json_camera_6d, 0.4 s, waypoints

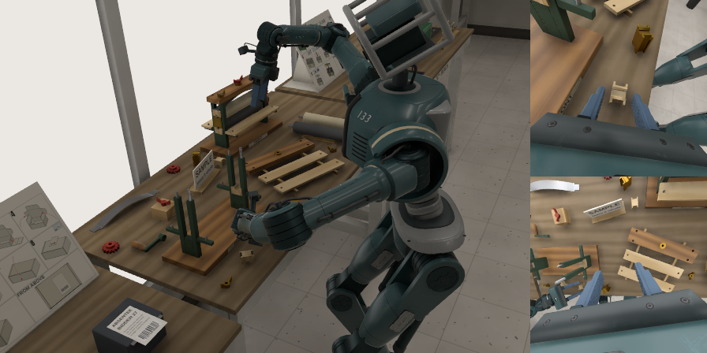R -21 -241 1727, -17 84 51, 36 -43 83, 56. L 11 165 1594, 30 23 93, 93 14 -33, 48. Base. Camera 986, -5 -86 -51
{"right": {"position": [-0.021, -0.241, 1.727], "rotation": [-0.918, -0.325, 0.227, 0.356, -0.426, 0.831], "gripper": 0.056}, "left": {"position": [0.011, 0.165, 1.594], "rotation": [0.205, -0.963, 0.173, 0.932, 0.138, -0.334], "gripper": 0.048}, "base": [0.000, 0.000, 0.000]}

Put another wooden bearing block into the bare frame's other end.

{"right": {"position": [-0.021, -0.241, 1.727], "rotation": [-0.918, -0.325, 0.227, 0.356, -0.426, 0.831], "gripper": 0.056}, "left": {"position": [0.011, 0.168, 1.596], "rotation": [0.205, -0.964, 0.172, 0.932, 0.139, -0.334], "gripper": 0.005}, "base": [0.000, 0.000, 0.000]}
